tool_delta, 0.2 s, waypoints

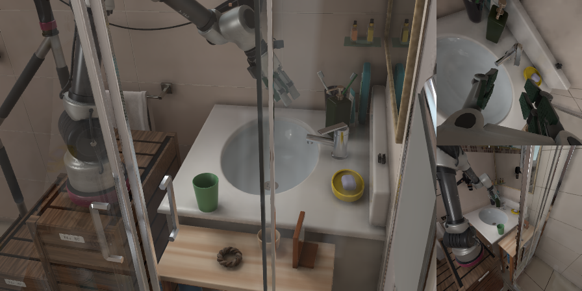R 146 644 1245, 49 87 -6, 33 -24 -91, 56. Camera 878, -4 54 84, 100 7 0

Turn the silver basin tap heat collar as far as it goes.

R533509591500500499500
